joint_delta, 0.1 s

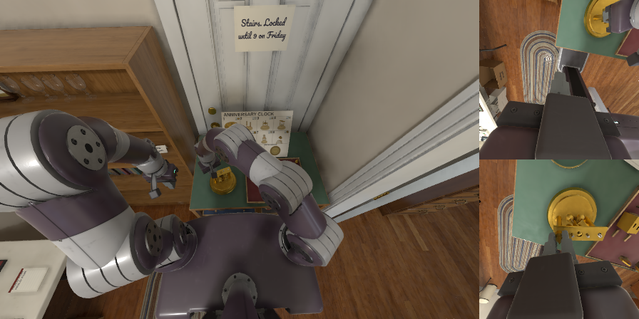R joints -42 49 27 67 -2 37 12, 418 116 151, 1 0 -100, 53 -85 1, 13. L joints 18 -11 28 131 2 31 -19, 280 240 325, 1 0 -100, 0 -100 0, 0. Torso joints 918. Base. Camera 20 -22 902, 54 -1 -84, -3 -100 -1

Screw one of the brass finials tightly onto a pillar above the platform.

R502498503502505494760494 L500500500500500500500501 B500500500
